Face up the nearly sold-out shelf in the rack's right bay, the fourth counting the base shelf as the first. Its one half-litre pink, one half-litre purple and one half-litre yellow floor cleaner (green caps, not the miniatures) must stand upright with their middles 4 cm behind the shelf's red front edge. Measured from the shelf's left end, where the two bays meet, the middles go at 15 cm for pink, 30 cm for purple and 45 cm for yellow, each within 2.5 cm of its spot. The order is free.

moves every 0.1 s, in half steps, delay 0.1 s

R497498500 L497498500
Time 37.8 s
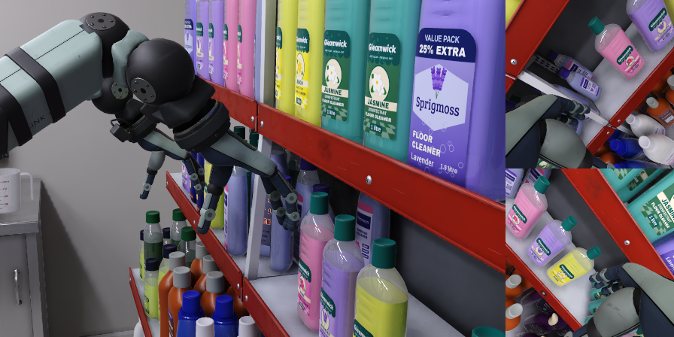C514 R498559420500600500595500530081t513490603i518589604m503590605r489590602e422534382 L465577512500600500405500470080t513510603i518411604m503411605r489410602e377535526

R499500501509506497500t500501500i500499500m500499500r500499500 L500498500494496494500t500499500i500501500m500501500r500501500
R500504503520514492500r500499500 L503498500483490486500t500499500
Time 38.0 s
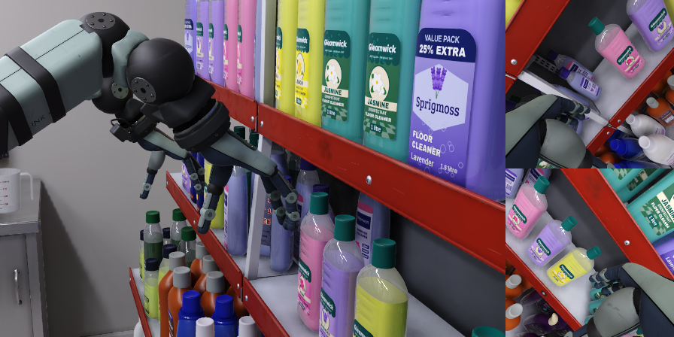C514 R498559421501600502596499529081t513490603i518589604m503589605r489590602e422535381 L465577512501600499405501469080t513510603i518411604m503411605r489410602e376535526

R501506507528520489500t500502500i500499500r500498500 L513498499476484478500t500497501i500502501m500503500r500502500
R504508516533522488500t500502501i500498501m500497500r500497500 L524496493473484476500i500502501m500503500r500503500
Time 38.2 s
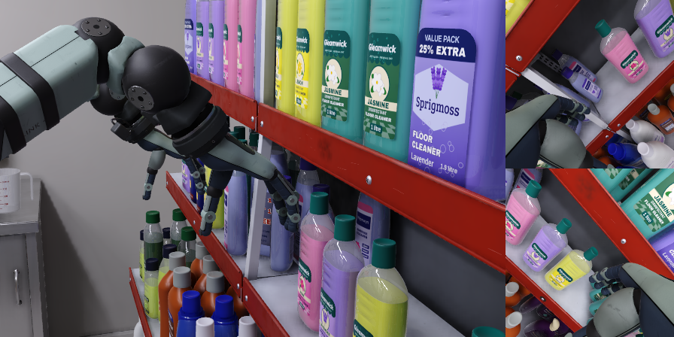C514 R498559421504600509597494524081t513491603i518588604m503589605r489589602e422535377 L466576512507600493406504466080t513509603i518412604m503411605r489411602e376535528

R508512523533522488500i500499501r500498500 L534498492473484476500
R512516524531522489500t500502501i500498501m500497500r500498500 L538498493473484476500t500498500i500501500r500501500
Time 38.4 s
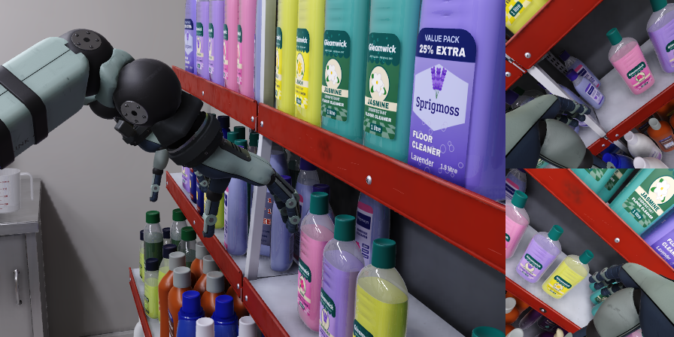C514 R499560423509598520598488515081t513492604i518587605m503587605r490587602e423538371 L469576511516597484409508460080t513508604i518413605m503413605r490413602e375537532

R514516526531522489500 L540498495473484476500t500497501r500501500
R512516527533522488500i500501500r500500499 L540496492475484474500t500493502i500502501m500502501r500502500
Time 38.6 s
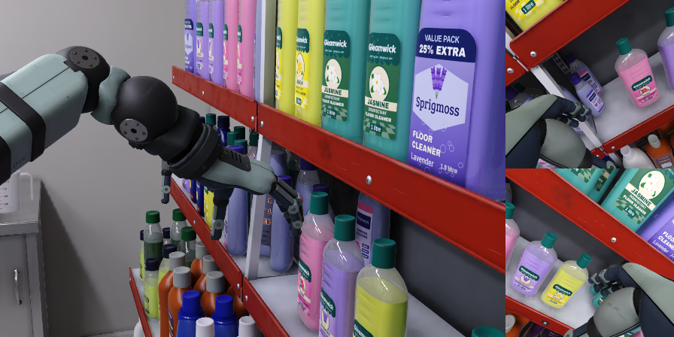C514 R501562426515594530598483506080t513493604i518586605m503586605r490586602e424540367 L474576510525594476412512453079t513506604i518415606m503414605r490414602e376539535

R510514527533522488500t500501500i500498500m500499500r500499500 L537496492475482474500t500499500i500500499m500502500
R508514526531524489500t500505501m500498500r500498500 L535498491473482476500t500496501i500498500m500501500r500503500
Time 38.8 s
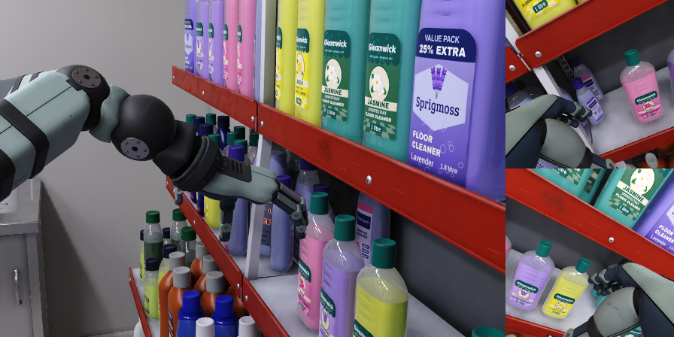C514 R503564429522590539598478496079t513494605i518586605m503585605r490586602e425543364 L479575509535589470417515447074t513503605i518417606m503415606r490415602e378541537

R511516526531524489500t500501500i500501500 L535498491473484476500t500490501i500503501m500503500r500502500
R512516527533522488500i500502499m500499500 L537498492475484477500t500501499i500501500m500502500
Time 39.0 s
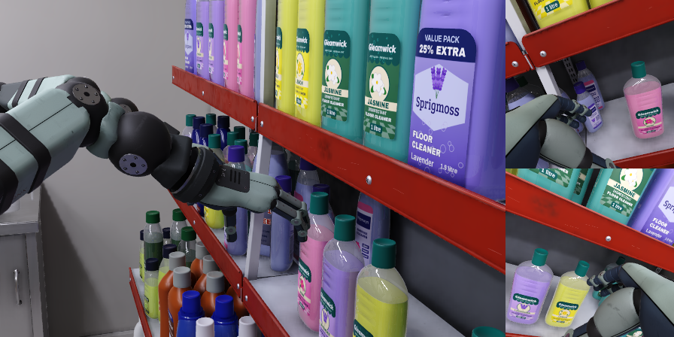C514 R504565432528584547596476485074t513496605i517581607m503584605r490584602e427545362 L483575508544582464421516440073t513502606i518416606m503416605r490416602e379543538

R512516527533522488500t500507501i500501500m500498500r500498500 L540498492476484476500t500501500i500502500m500501500r500501500
R512516527531522489500t500501500i500503499 L540500492475484474500t500493501i500506501m500503500r500502500
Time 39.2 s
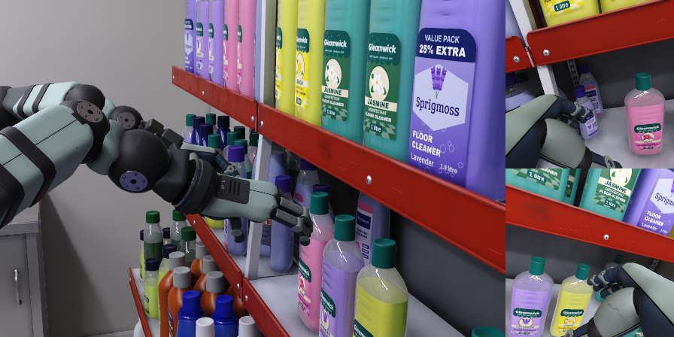C514 R507567436538575555592474472073t513497605i517582606m503583605r490583602e429547362 L489574507555572459428517433069t513501606i517420607m503417606r490417602e382545540

R512516527531522489500t500501500i500501499m500498500r500498500 L538502491473484476500t500501499i500496499m500502500r500502500
R511514528533522488500t500499499i500500499m500498500 L538500491473484476500i500495498m500502500r500502500
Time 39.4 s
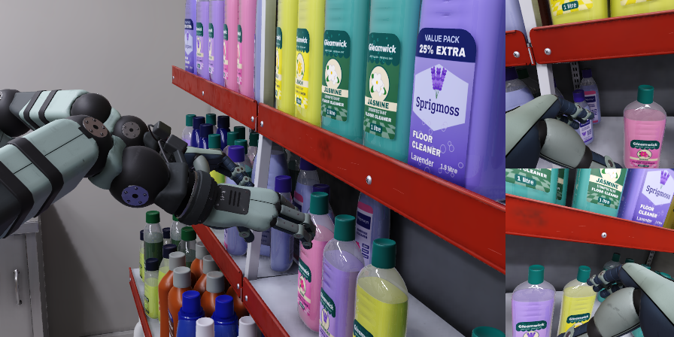C514 R508568438543569558590474464071t513499605i517583606m503582605r490582602e430547363 L492574506562565456432517429063t513497606i517424608m503419606r490418602e384546540

R511514528531522486500i500500499m500498500r500498500 L538498491473484476500t500505498i500494498m500502500r500502500
R512516527530522488500t500501499m500498500 L538500491473484476500t500501499i500497498r500502500
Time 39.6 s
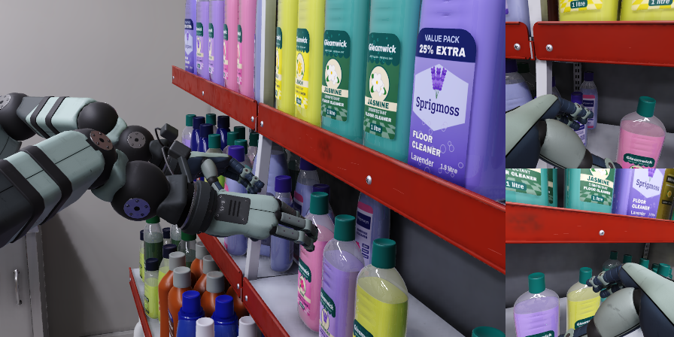C514 R510570442553557563584475452069t513498605i517579607m503581605r490581602e433547366 L498574505571553454439515422067t513500605i517420607m503420606r490419602e388549540

R515516527531524489500t500501500i500503498m500498500r500498500 L538502491476484476500m500502500r500502500
R515516527531524489500t500503500i500506498r500498500 L538502491476484476500t500499500i500497498m500502500r500502500e545524489
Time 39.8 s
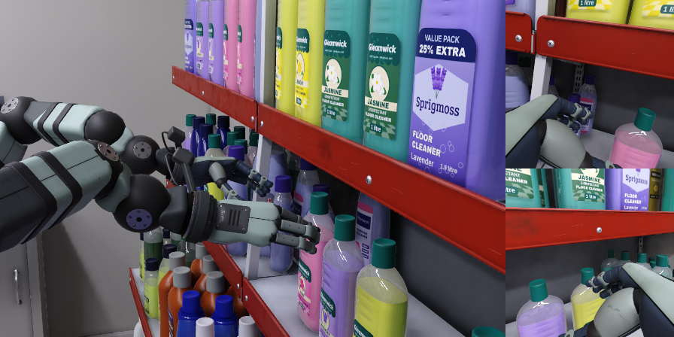C514 R512571444558551564580477445068t513499604i517579607m503580605r490580602e434547369 L501574504576545454443513419066t513500605i517421607m503421606r490420602e390550539

R514514528533522488500t500512501i500501500m500496500r500498500 L537502492473484476500t500496501i500495499m500501500
R515512527533522488500t500502500i500507498m500498500r500498500 L530502493473482476500t500486500i500501500m500504499
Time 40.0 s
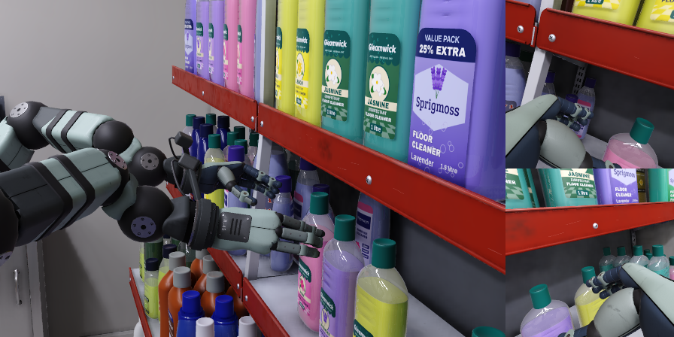C514 R514572448567538564573482434064t513503605i517580607m503578605r490579602e437546378 L507574503584531455451509414065t513499605i517420607m504422606r490422602e397553538

R517512526533522488500i500502499m500498500r500498500 L521502493473482476500t500498500i501496499m500502500r500502500
R512510521531522489500t500497499i500498498e509498586 L511502495476484476500i500500499
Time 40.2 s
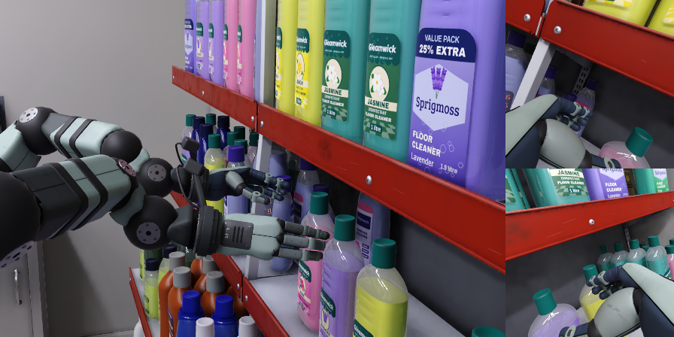C514 R516573450572531563569486429062t513505605i517582607m503577605r490578602e439546382 L509574503588522458456506411057t513492605i517420607m504424605r490422602e399554537

R508506517531522489500i500494499m500498500r500498500e493490590 L504502496482488481500i500503498
R503500511533524488500t500508500i500503499m500498500r500499500e486488592 Lt500499500i500501500m500501500
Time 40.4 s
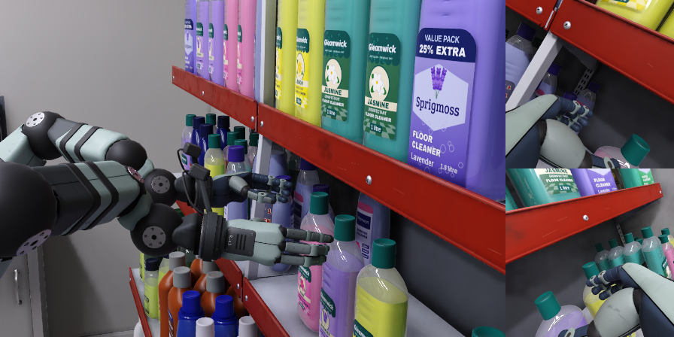C514 R518574452577521560562492422062t513503604i517578607m503577605r490577602e440546390 L511574502591512461461501408061t513495605i517419606m504424605r490423602e402556535

R500500506524518490500t500501500i501505499m500499500e489494569 Lt500487499i500501501m500504499
R499500501513508496500t500499500i501500499 Lt500501500i500501500m500501500
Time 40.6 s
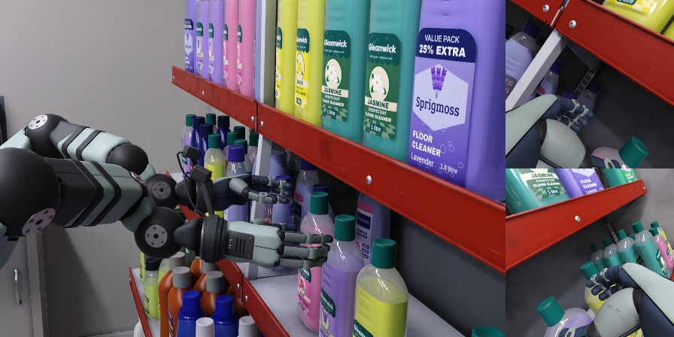C514 R519574453583511555556498417059t513506604i517580606m503575605r490576602e438545399 L511574502592509462462500408060t513495605i517420606m504425605r490423602e403557534

R497498497504502499500 L497500497500500500500i500501499m500499500
Ri500495500
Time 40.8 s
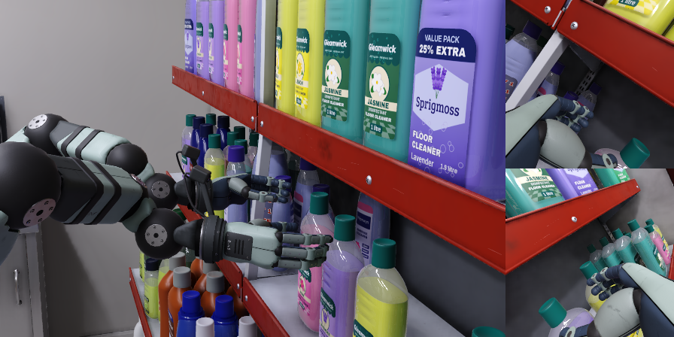C514 R519574453584509554554500416060t513504604i518578605m503575605r490576602e437544403 L511574503592509462462500408057t513494605i517422606m504426605r490423602e403557534

Li500502499
L507498493t500494500i500502501m500502500
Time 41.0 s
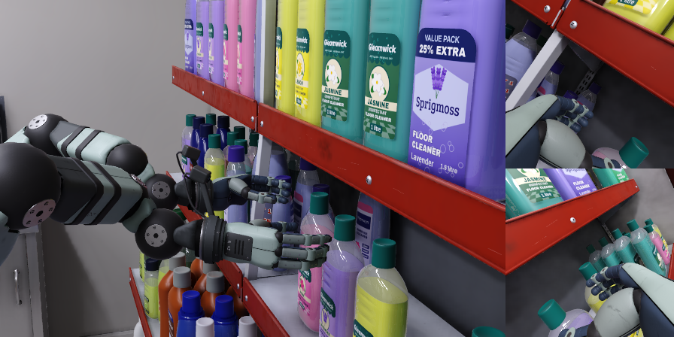C514 R519574453584509554554500416060t513504604i518577605m503575605r490576602e437544403 L511574502592509462462500408060t513496605i517421605m504425605r490423602e403557534

L521498488t501484499i500506501m500505500r500503500
L537500478t500499500i500503500m500502500
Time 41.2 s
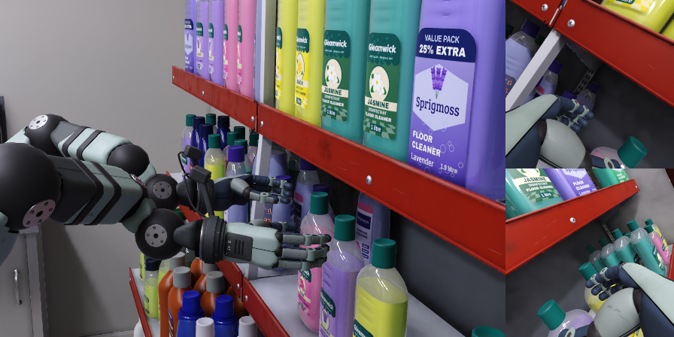C514 R519574453584509554554500416059t513504604i518576605m503575605r490576602e437544403 L512574501592509462462500407056t513493605i517423606m504426605r490424602e404557534

L547500468t500499500m500502500r500504500
L550500465t499505500i500503499m500501500r500503500
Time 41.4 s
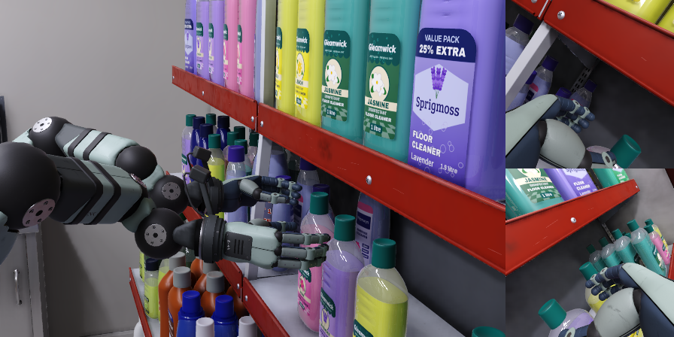C514 R519574453584509554554500416059t513504604i518576605m503575605r490576602e437544403 L518574498592509462462500408050t513490605i517427606m504428605r490427602e409558528

L546498467i500499500m500501500r500501500
L533498476t500499500i500502500m500503500r500503500
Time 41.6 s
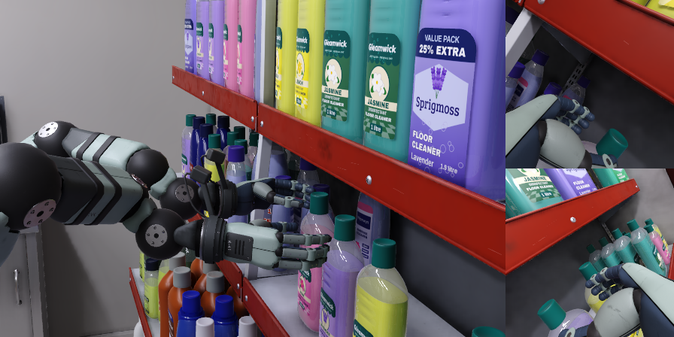C514 R519574453584509554554500416059t513504604i518576605m504575605r490576602e437544403 L522574496592509462462500408049t513491605i517428605m504428605r490428602e411559526

L520498486i500504500m500503500r500504500
L509498494t500494500m500502500
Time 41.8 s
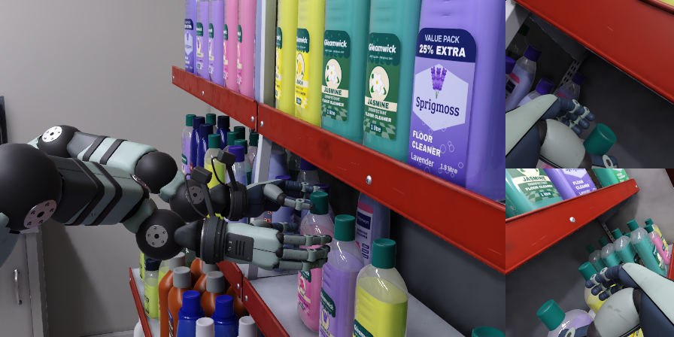C514 R519574453584509554554500416059t513504604i518576605m503575605r490576602e437544403 L526574493592509462462500408047t513490605i517429605m504431605r490430602e414561521

Lt500500499i501500500m500501500r500501500
Lt500500499i500501500
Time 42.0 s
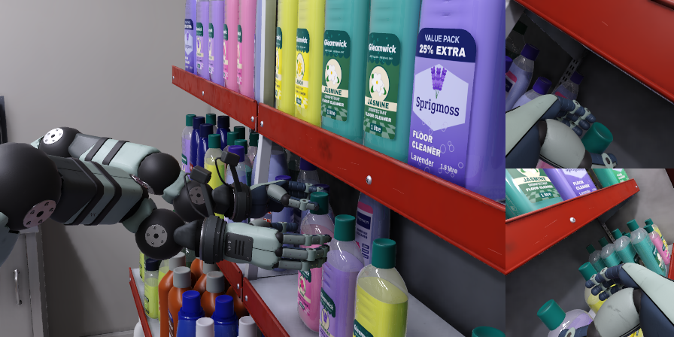C514 R519574453584509554554500416059t513504604i518576605m503575605r490576602e437544403 L527574493592509462462500408044t513488605i517431605m504431605r490431602e414561520

Lt500501500
Lt500496500i500504500m500504500r500504500
Li500505500m500505500r500505500
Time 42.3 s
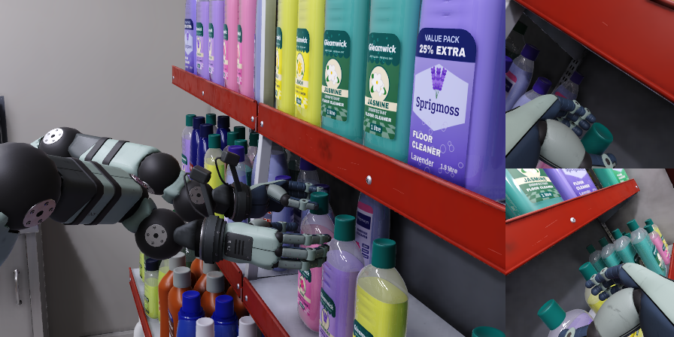C514 R519574453584509554554500416059t513504604i518576605m503575605r490576602e437544403 L527574493592509462462500408043t513488604i518432605m504432605r490432602e414561520

Lt500496500i500505500m500505500r500505500
Lt500496500i500505500m500505500r500505500
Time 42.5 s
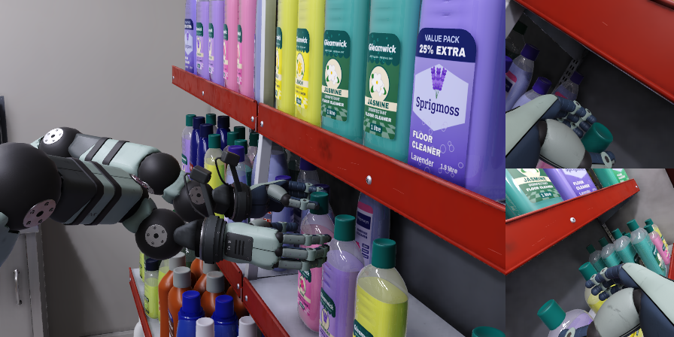C514 R519574453584509554554500416059t513504604i518576605m503575605r490576602e437544403 L527574493592509462462500408036t513485604i518435605m504436605r490436602e414561520

Li500505500m500505500r500505500
Lt500496500i500505500m500505500r500505500
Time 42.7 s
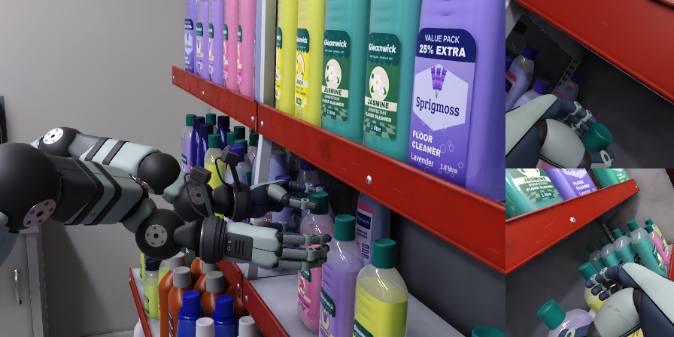C514 R519574453584509554554500416059t513504604i518576605m503575605r490576602e437544403 L527574493592509462462500408031t513483604i518438605m504439605r490438602e414561520

Lt500496500i500505500m500505500r500499500
Lt500501500i500506500m500505500
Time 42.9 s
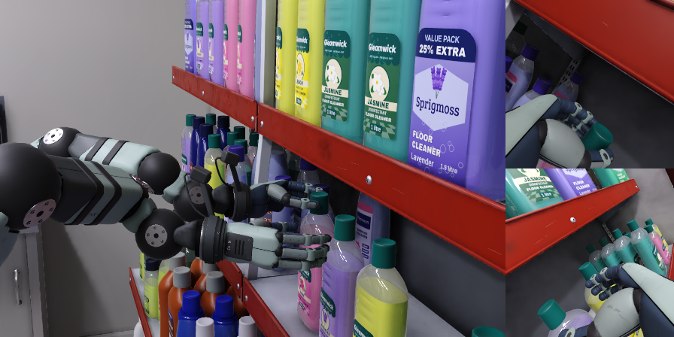C514 R519574453584509554554500416059t513504604i518576605m503575605r490576602e437544403 L527574493592509462462500408028t513482605i518441606m504441605r490439602e414561520

Lt500499500i500501500m500501500r500501500
Lt501488497i500506498m500503498
L497500497t502476494i500510497m500505498r500503499
Lt502479494r500503499
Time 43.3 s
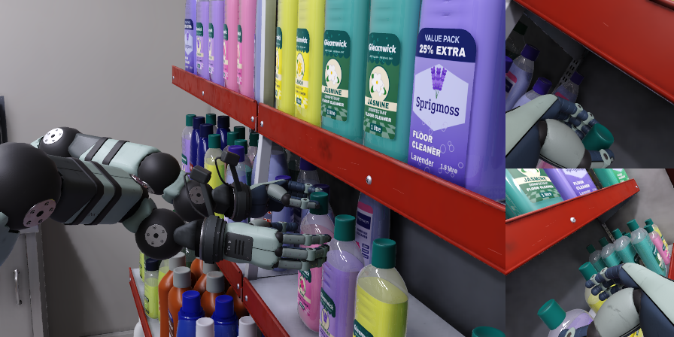C514 R519574453584509554554500416059t513504604i518576605m503575605r490576602e437544403 L527574493592509462462500408027t513482604i518443605m504442605r490439602e414561520

L496496499i499511497m500506498
L497492500t502478493i499513496m500508497
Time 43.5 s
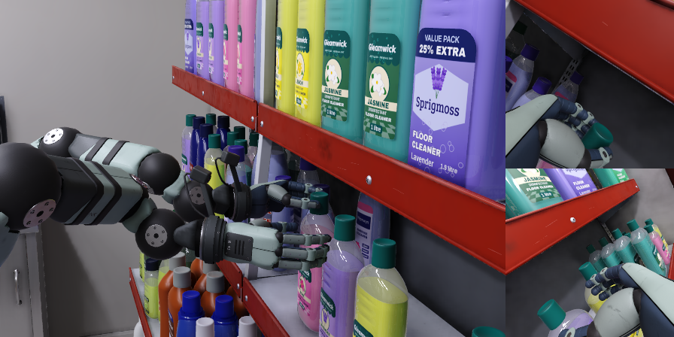C514 R519574453584509554554500416059t513504604i518576605m503575605r490576602e437544403 L527574493592509462462500408026t513481604i518442605m504442605r490439602e414561520

L497486500t502476492i499515495
L497480500t503473491i500516495m500509497r500503500
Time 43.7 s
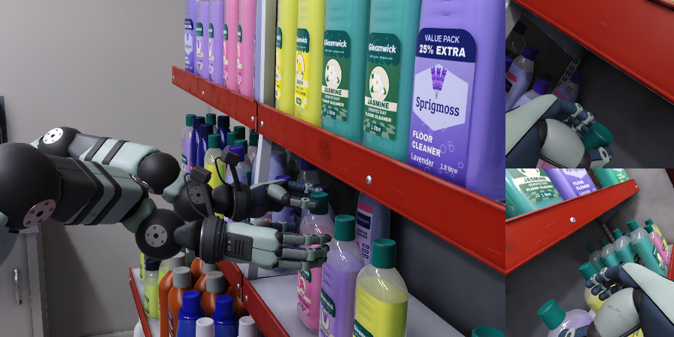C514 R519574453584509554554500416059t513504604i518576605m503575605r490576602e437544403 L527574493592509462462500408025t513480604i517442605m503442605r490440602e414561520

L496478499
Lr500503500
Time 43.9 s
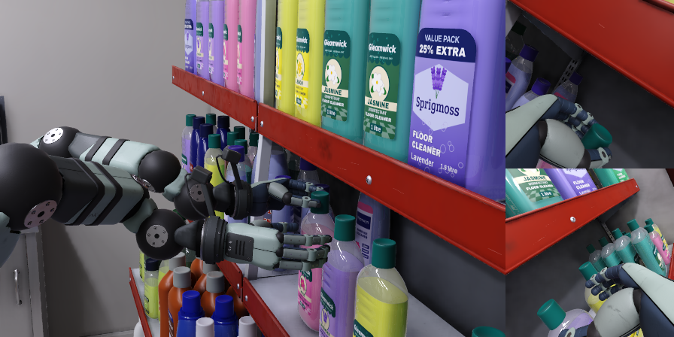C514 R519574453584509554554500416059t513504604i518576605m503575605r490576602e437544403 L527572493592509462462500408025t512480604i517443605m503442605r490441602e414560520

L493490498t504473490
L494494500
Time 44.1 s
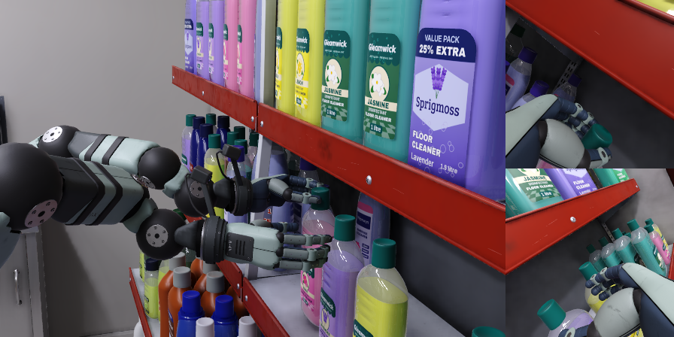C514 R519574453584509554554500416059t513504604i518576605m503575605r490576602e437544403 L527572493592509462462500408025t511480604i518443605m503442605r490441602e414560520

hold
hold
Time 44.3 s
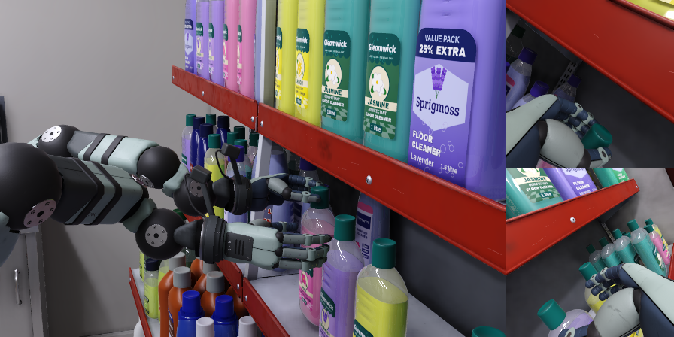C514 R519574453584509554554500416059t513504604i518576605m504575605r490576602e437544403 L527571493592509462462500408025t512480604i518443605m503442605r490441602e414560520

L494496500
L492494500
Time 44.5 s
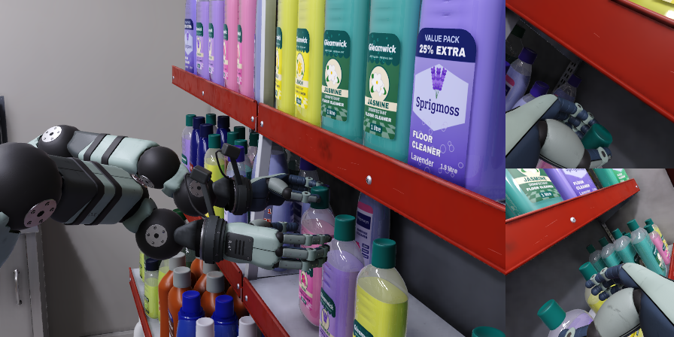C514 R519574453584509554554500416059t513504604i518576605m503575605r490576602e437544403 L527571493592509462462500408025t512480604i518443605m503442605r490441602e414560520

hold
hold
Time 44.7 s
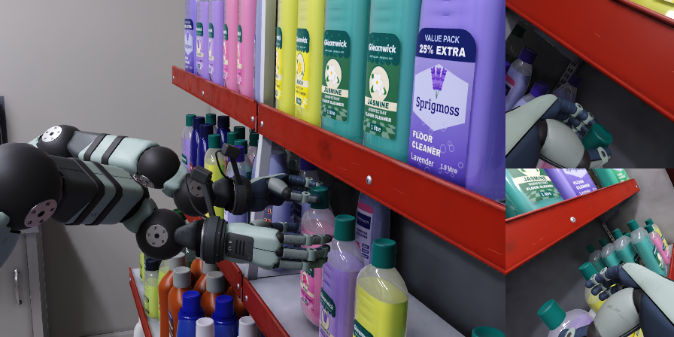C514 R519574453584509554554500416059t513504604i518576605m503575605r490576602e437544403 L527571493592509462462500408025t512480604i518443605m503442605r490441602e414559520

Lt505473490r500504499
hold
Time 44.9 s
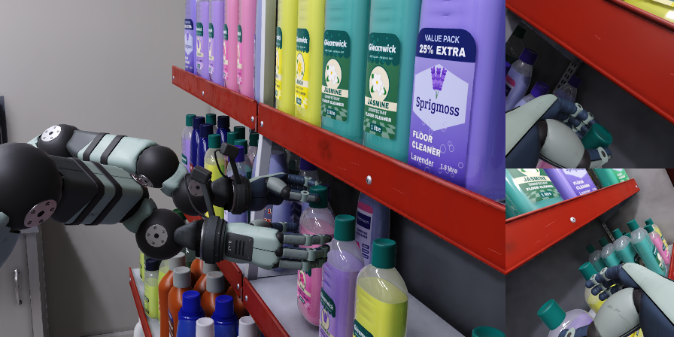C514 R519574453584509554554500416059t513504604i518576605m503575605r490576602e437544403 L526571493592509462462500408025t512480604i518443605m503442605r490441602e414559520

hold
L493496501
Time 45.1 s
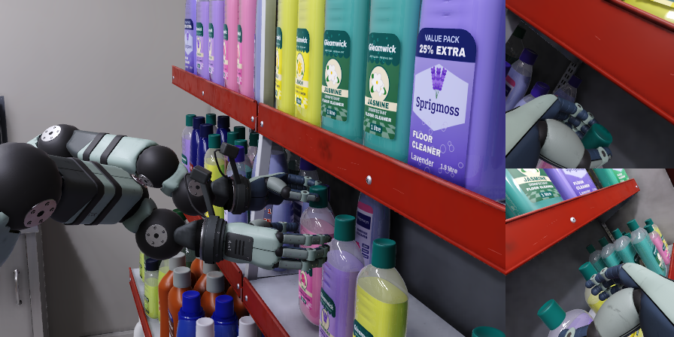C514 R519574453584509554554500416059t513504604i518576605m503575605r490576602e437544403 L526571493592509462462500408025t512480604i518443605m503442605r490441602e414559520

L490496504
L486496511
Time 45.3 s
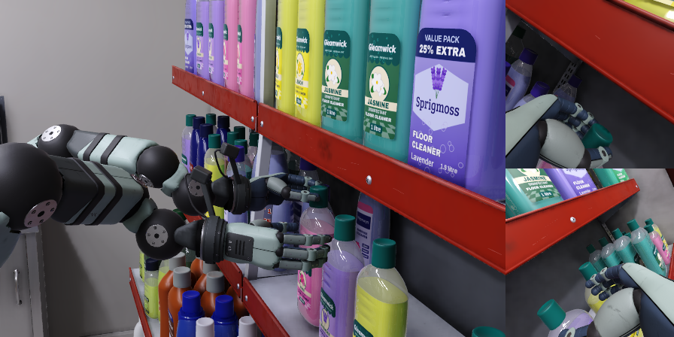C514 R519574453584509554554500416059t513504604i518576605m503575605r490576602e437544403 L526571493592509462462500408025t513480604i518443605m503442605r490442602e413559520

L481496518501500499500
L476496524
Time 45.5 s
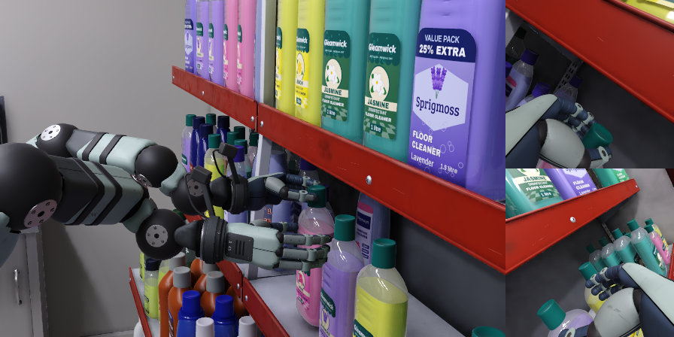C514 R519574453584509554554500416059t513504604i518576605m503575605r490576602e437544403 L526571494592509462462500408025t513480604i518443605m503442605r490442602e413559521

L471496528501500499500
L470496529501500499500
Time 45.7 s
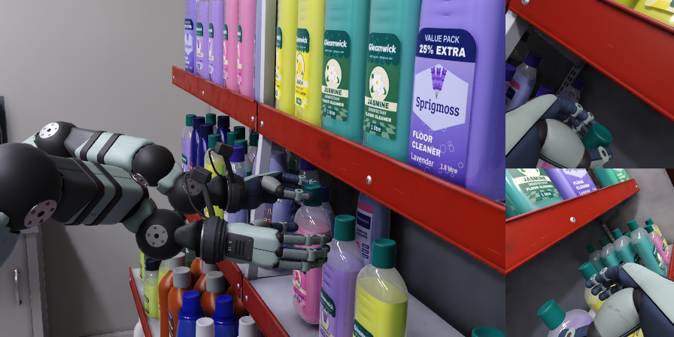C514 R519574453584509554554500416059t513504604i518576605m503575605r490576602e437544403 L523571497592509462462501408025t513480604i518443605m503442605r490442602e410558526

L470498529504500499500
L473500526
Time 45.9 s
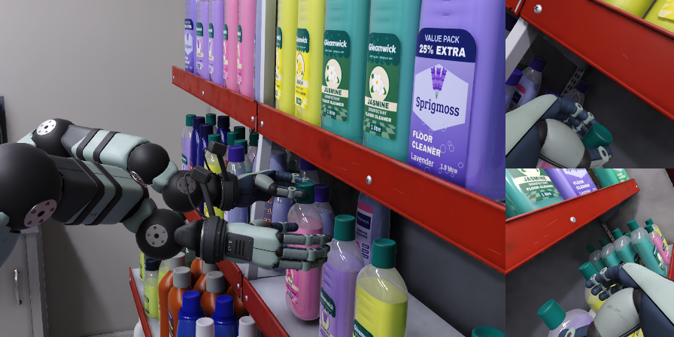C514 R519574453584509554554500416059t513504604i518576605m504575605r490576602e437544403 L520571500592509462462502408025t513480604i518443605m503442605r490442602e407557529

L476502524
L480504517
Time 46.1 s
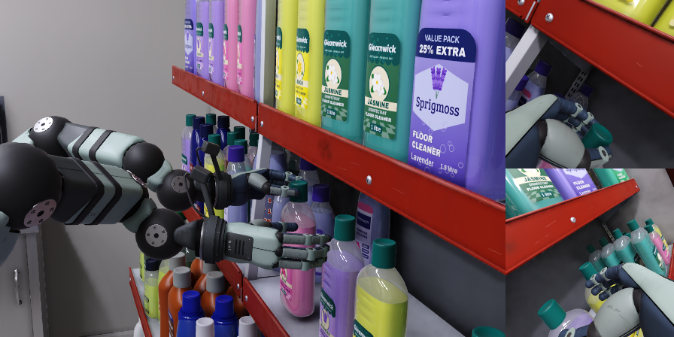C514 R519574453584509554554500416059t513504604i518576605m504575605r490576602e437544403 L518572503592509462462503408025t513480604i518443605m503442605r490442602e405557532

L486504511501500499500
L489504505
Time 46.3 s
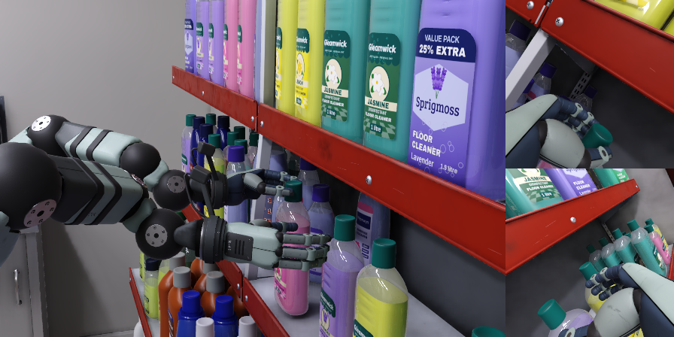C514 R519574453584509554554500416059t513504604i518576605m503575605r490576602e437544403 L516572505592509462462503408025t513480604i518443605m503442605r490442602e405557533

L493506501
hold
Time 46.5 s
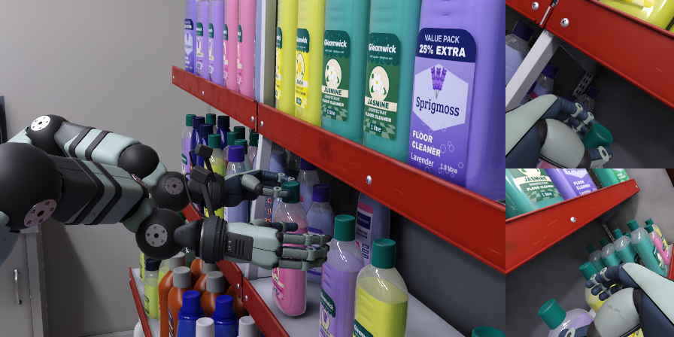C514 R519574453584509554554500416059t513504604i518576605m503575605r490576602e437544403 L516573506592509462462504408025t513480604i518443605m503442605r490442602e404557534

L497500497
hold
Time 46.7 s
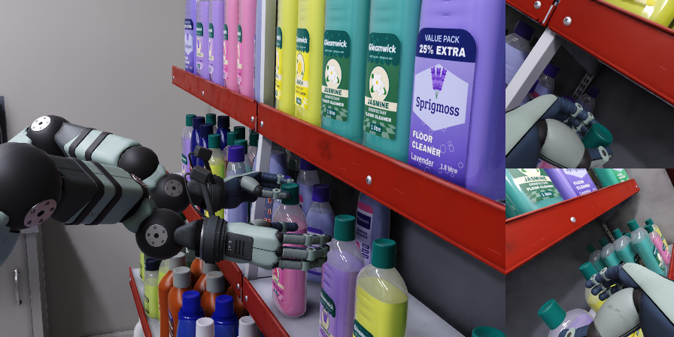C514 R519574453584509554554500416059t513504604i518576605m503575605r490576602e437544403 L516574506592509462462504408025t513480604i518443605m503442605r490442602e404558534

hold
R518500510t500502500i500498500m500498500r500498500e500504523 L497500497t502480494i499512497m501506498r499502500
R541498525t500505500m500499500r500495500e504510538 Lt501494499i500503499m500502499r500501500
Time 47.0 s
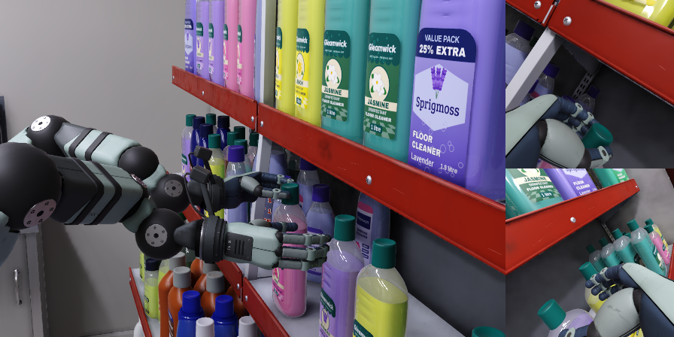C514 R519574453584509554554500416059t513504604i518576605m503575605r490576602e437544403 L516574506592509462462504408025t513480604i518443605m503442605r490442602e404558534

R553498535t500514500i500493500m500496500e512522541 Lt500501500i500499500m500499500r500499500
R555498533t500503500i500498500m500497500r500498500
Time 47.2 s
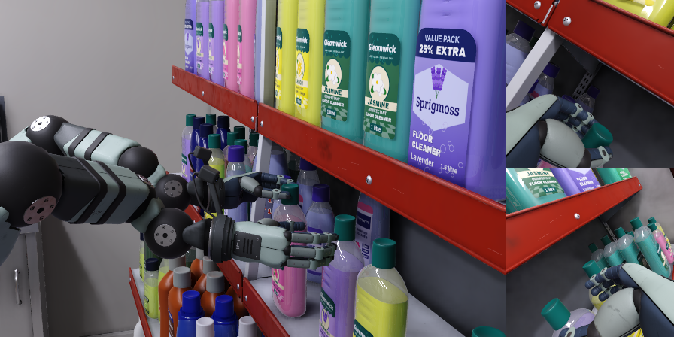C514 R523574456584509554554500416056t513505604i518574605m504574605r490574602e437545407 L515574505592509462462504408026t513481604i517442605m503442605r490442602e404558534

R543500525t500502500i500496500m500495500r500496500 Lm500499500r500499500
R525498515t500503500i500497500m500498500 Lt500500499i500499500m500499500r500498500
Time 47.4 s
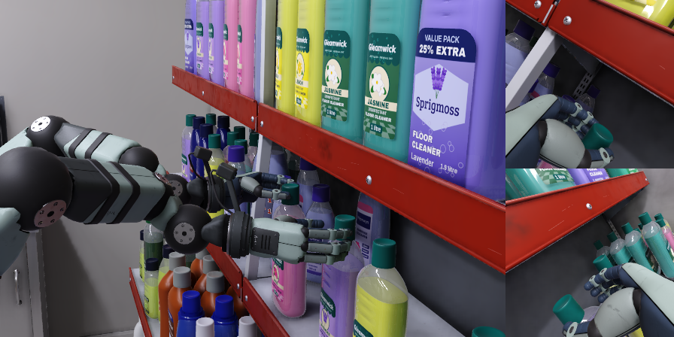C514 R529574460584509554554500416047t513512604i518571605m504572605r490572602e439547410 L516574506592509462462504408029t513482604i518441605m503441605r490441602e404558534

R507496504t500511499i500494500m500498500 Lt500503500i500497500m500497500r500496500
Rt500499500i500499500m500498500 Lt500507500i500493500m500494500r500492500
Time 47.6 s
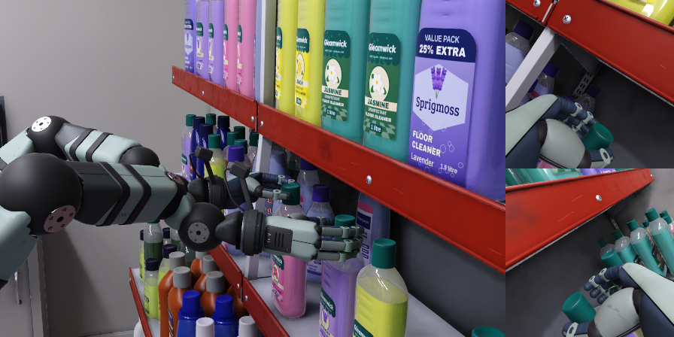C514 R533574461584509554554500416045t513512604i518569605m504570605r490570602e440549412 L516574506592509462462504408029t513483604i518440606m503440605r490440602e404558534

R497498497 Lt500508500i500490500m500491500r500489500
Rt500498500i500498500r500498500 Lt500501500i500498500m500498500r500498500
